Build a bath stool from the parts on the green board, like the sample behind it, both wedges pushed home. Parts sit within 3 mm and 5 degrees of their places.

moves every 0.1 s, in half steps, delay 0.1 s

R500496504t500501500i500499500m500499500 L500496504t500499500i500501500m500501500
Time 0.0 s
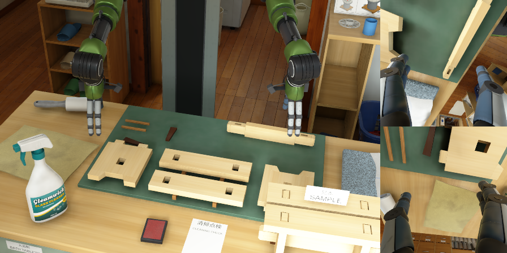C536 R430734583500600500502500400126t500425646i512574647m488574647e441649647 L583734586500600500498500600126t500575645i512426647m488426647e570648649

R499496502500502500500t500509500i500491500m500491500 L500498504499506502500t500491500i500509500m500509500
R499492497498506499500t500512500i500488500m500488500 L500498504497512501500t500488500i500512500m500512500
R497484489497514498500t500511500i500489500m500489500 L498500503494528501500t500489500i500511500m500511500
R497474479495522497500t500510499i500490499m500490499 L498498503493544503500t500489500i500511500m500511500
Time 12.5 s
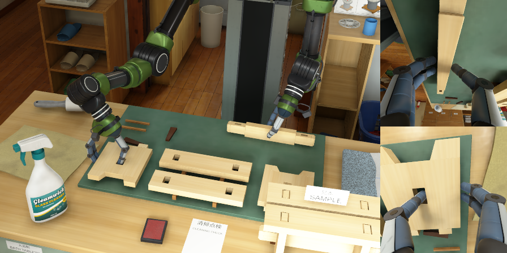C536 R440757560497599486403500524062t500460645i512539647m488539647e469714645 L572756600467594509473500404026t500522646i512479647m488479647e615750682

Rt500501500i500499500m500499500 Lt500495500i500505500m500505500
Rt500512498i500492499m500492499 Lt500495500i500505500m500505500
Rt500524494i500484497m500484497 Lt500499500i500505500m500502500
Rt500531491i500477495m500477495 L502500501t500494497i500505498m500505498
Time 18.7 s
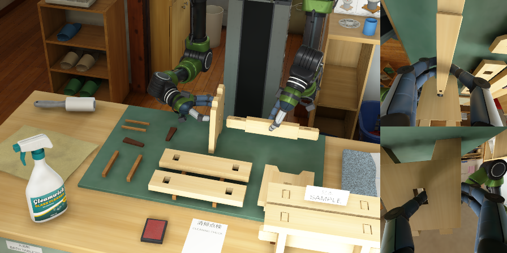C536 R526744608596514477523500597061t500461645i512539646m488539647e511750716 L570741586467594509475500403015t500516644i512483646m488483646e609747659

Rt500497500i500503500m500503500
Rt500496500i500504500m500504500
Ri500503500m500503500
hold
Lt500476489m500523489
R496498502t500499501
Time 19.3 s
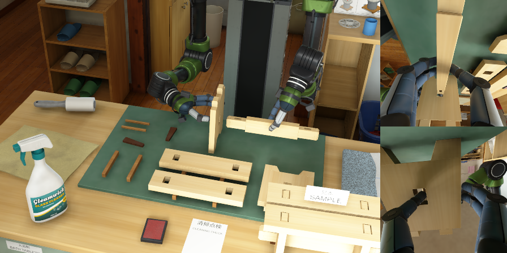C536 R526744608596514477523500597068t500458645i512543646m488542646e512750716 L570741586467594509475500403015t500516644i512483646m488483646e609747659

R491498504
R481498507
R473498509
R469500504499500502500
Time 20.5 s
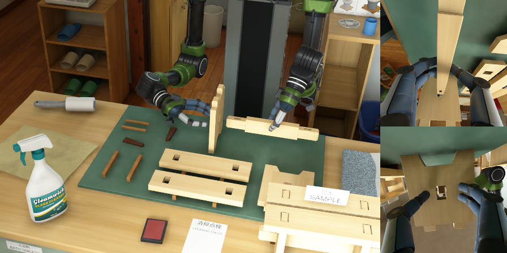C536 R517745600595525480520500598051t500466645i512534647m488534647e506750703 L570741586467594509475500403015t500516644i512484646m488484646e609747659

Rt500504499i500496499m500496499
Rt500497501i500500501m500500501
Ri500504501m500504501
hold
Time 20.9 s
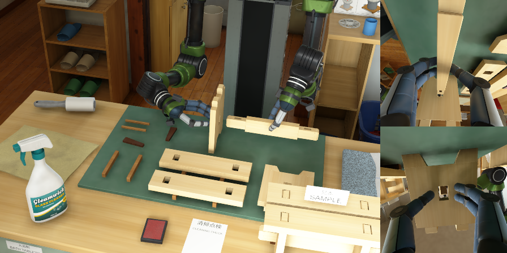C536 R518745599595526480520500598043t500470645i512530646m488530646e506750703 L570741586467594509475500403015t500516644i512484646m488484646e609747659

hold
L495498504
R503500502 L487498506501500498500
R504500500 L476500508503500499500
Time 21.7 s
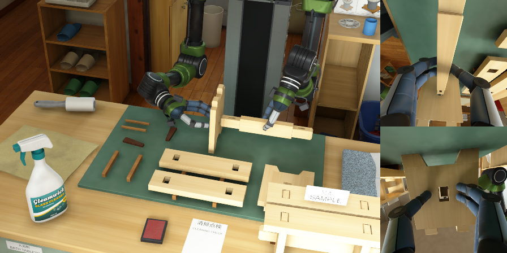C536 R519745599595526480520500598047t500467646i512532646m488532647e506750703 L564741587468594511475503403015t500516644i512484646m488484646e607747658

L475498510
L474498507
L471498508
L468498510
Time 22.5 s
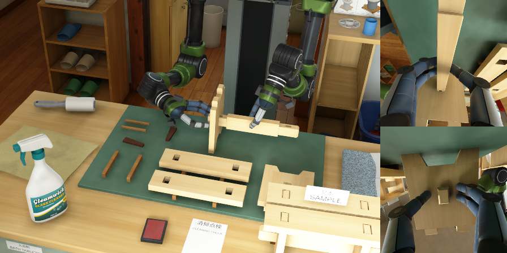C536 R519745599595526480520500598047t500467646i512532646m488532647e506750703 L553741590468594511475503403015t500516644i512484646m488484646e604747658

L473498509
L481498507
L487498506
L492498505
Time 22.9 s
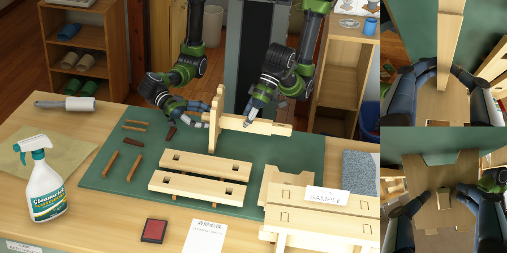C536 R519745599595526480520500598047t500467646i512532646m488532647e506750703 L549741591468594511475503403015t500516645i512484646m488484646e602746658

hold
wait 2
R498496503499502497500t500505500i500495500m500495500
R495494504499504494500
R492492505498506492500t500505500i500495500m500495500
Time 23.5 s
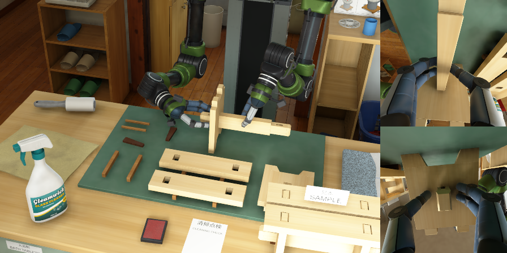C536 R518745599595525480521500598043t500469646i512530646m488530646e506750704 L549741591468594511475503403015t500516645i512484646m488484646e602746658

R493492503498506492500t500505500i500495500m500495500
R496494502t500501500i500499500m500499500
Rt500508498i500495499m500495499 Lt500477490i500523489
R499498502t500502500i500497500m500498500
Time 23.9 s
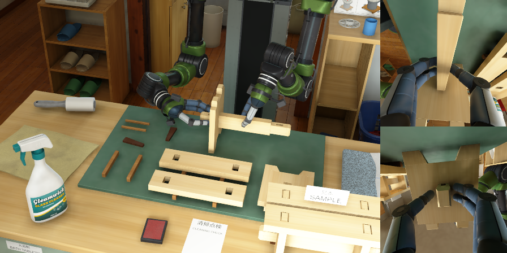C536 R517744599595521477524500597034t500474646i512526646m488525646e506750705 L549741592468594511475503403015t500516645i512484646m488484646e602746658

Rt500506498i500496499m500496499
Rt500502501i500498501m500498501
Rt500504501i500496501m500496501
hold
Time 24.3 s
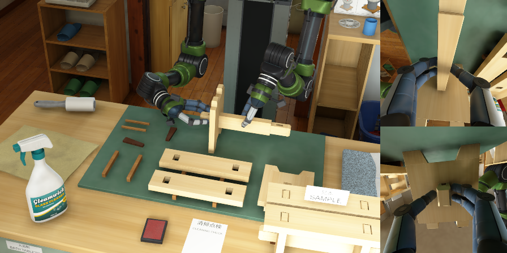C536 R517744599595521477524500597025t500479645i512522646m488522646e506750705 L549741591468594511475503403016t500517645i512484646m488484646e602746658

Rt500505500i500495500m500495500
Rt500506500i500494500m500494500
Rt500501500i500499500m500494500
Rt500510496i500491497m500492497
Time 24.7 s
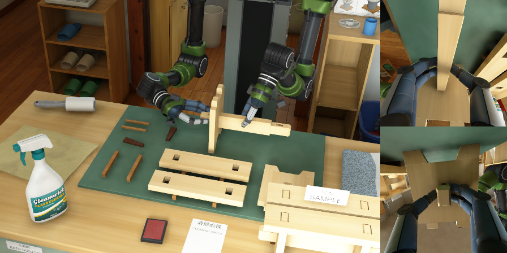C536 R517744599595521477524500597019t500482646i512519648m488518648e506750705 L549741591468594511475503403016t500517645i512484646m488484646e602746658

Rt500521490i500483493m500484493
Rt500529484i500477490m500478490
Rt500527485
Rt500527485i500477490m500478490
hold
Rt500526486m500477490
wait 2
Lt500487495i500512495m500512495
Lt500499500i500501500m500501500
Lt500501500i500499500m500499500
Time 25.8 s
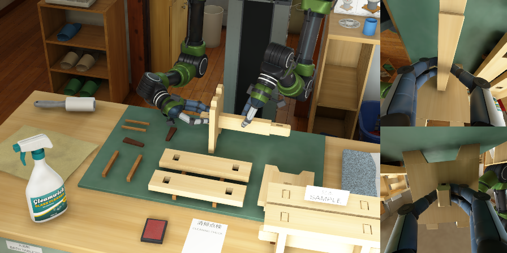C536 R517744599595521477524500597016t500485645i512518647m488517647e506750705 L549741591468594511475503403017t500518645i512484646m488483646e602746658

Lt500502500i500497500m500497500
R501500503 Lt500503500i500496500m500496500
Lt500508500i500492500m500492500
Lt500509500
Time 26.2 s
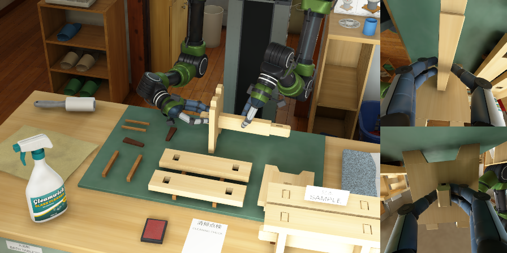C536 R517744599595521477524500597016t500485645i512517647m488517647e506750705 L549741592468594511475503403026t500522645i512479646m488479646e602746658

Lt500506500i500494500m500494500
hold
hold
L502496501
L502490501
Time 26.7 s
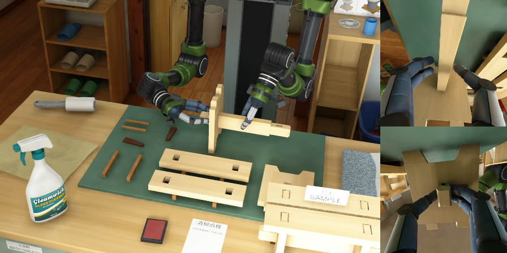C536 R517744599595521477524500597016t500485645i512517647m488517647e506750705 L549741591468594511475503403038t500528645i512473647m488473646e602746658

L500480500
L500468500500498500500
L503458492502492497500
R501502503 L507450481503480492500
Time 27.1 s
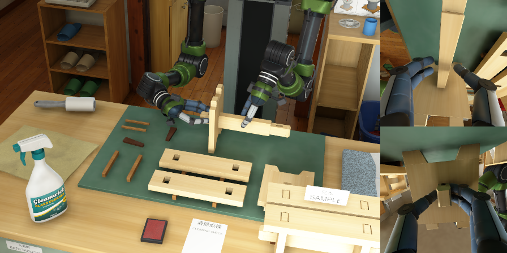C536 R517744599595521477524500597016t500485645i512517647m488517647e506750705 L549737591467594511476503403038t500528645i512473647m488473646e600745655

L512452463505466489500t500509500i500491500m500491500
L516460441506450483500t500515500i500484500m500485500
L520474423509436478500t500514500i500486500m500486500
R500502500 L522490408510426473500
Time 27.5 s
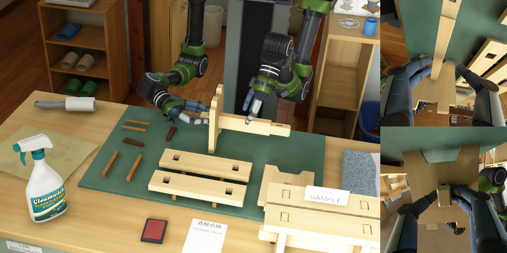C536 R517744599595521477524500597016t500485645i512517647m488517647e506750705 L551730584472596508497507400058t500538646i512463647m488463647e594740644

L522506398511420471500
L521522391511418471500
L523538385512418470500
L526550379512418470500
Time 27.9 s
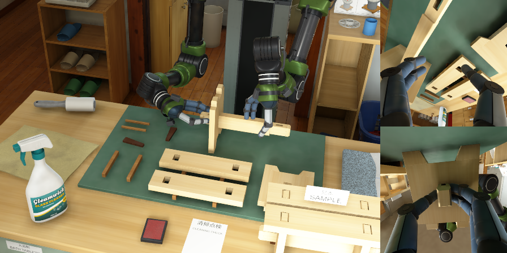C536 R517744599595521477524500597015t500485645i512518647m488517647e506750705 L555732566485599505543511410068t500544646i512458647m488458646e587732633

L527556378512418470500
L528560380511418471500
R501502503 L529556390509422475500
L531548406506428480500
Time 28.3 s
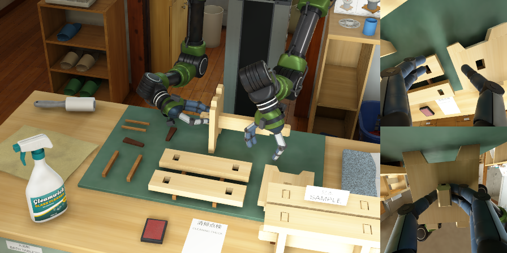C536 R517744599595521477524500597015t500485645i512518647m488517647e506750705 L559741546498599510581507442069t500544646i512458647m488458646e582718618

L527534430504442486500
L523522453502456489500
L514512474501472494500
hold
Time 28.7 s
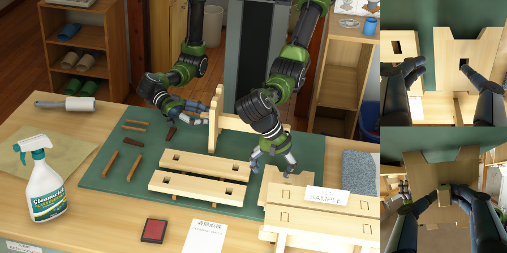C536 R517744599595521477524500597015t500485645i512517647m488517647e506750705 L564747534503599514596501472069t500544646i512458647m488458646e581705608

hold
hold
hold
L502506501
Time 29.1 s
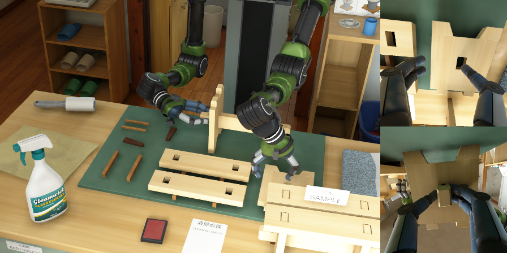C536 R517744599595521477524500597015t500485645i512517647m488517647e506750705 L564748533504599514597500476069t500544646i512458647m488458646e581704608

Rt500525487m500476489 L502516501
L502528501
L502536501
L502538501
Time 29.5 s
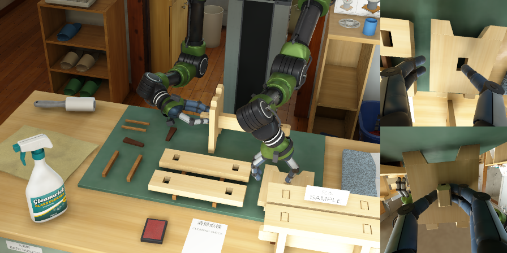C536 R517744599595521477524500597015t500485645i512517647m488517647e506750705 L564752533504599514597500475069t500544646i512458647m488458646e581705608

L501536503
L501528503
L501518503
L501510503
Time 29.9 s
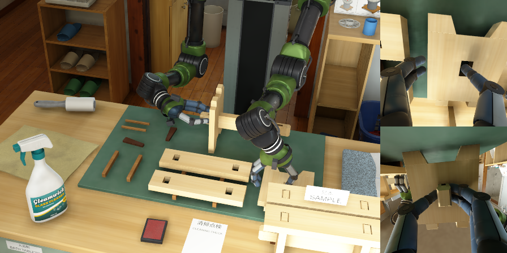C536 R517744599595521477524500597015t500485645i512517647m488517647e506750705 L564757533504599514597500476069t500544646i512458647m488458646e581705608

hold
hold
Lt500496500i500504500m500504500
L502498501t500495500i500505500m500505500
Lt500495500i500505500m500505500
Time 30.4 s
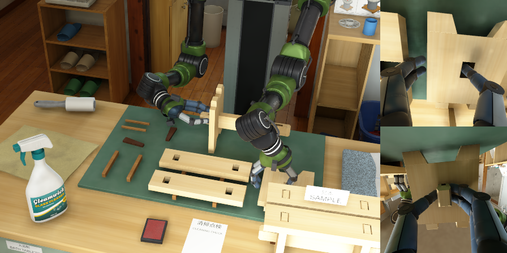C536 R517744599595521477524500597015t500485645i512517647m488517647e506750705 L564758533504599514597500475065t500542646i512459647m488459646e581705608

Lt500500499i500505500m500505500
Lt500499500i500501500m500501500
Lt500488498i500508499m500508499
Lt500476495i500516497m500516497
Lt500469491i500523495m500523495
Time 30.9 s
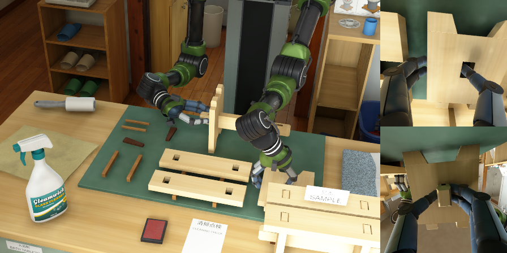C536 R517744599595521477524500597015t500485645i512517647m488517647e506750705 L564758533504599514597500475059t500539645i512463647m488463646e581705608

Lt500471492
Lt500470492i500525495m500525495
Lt500471492i500525494
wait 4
L501496503
hold
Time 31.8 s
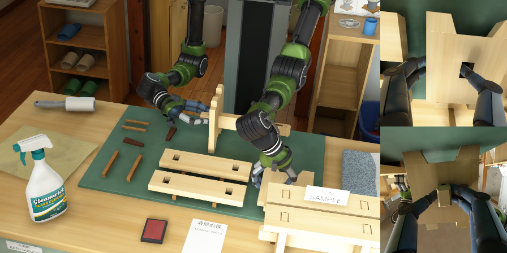C536 R517744599595521477524500597015t500485645i512517647m488517647e506750705 L564758533503599514597500475057t500537644i512463646m488463646e582705608

hold
hold
L501492503
L500486504497502501500
L503472514494510506500
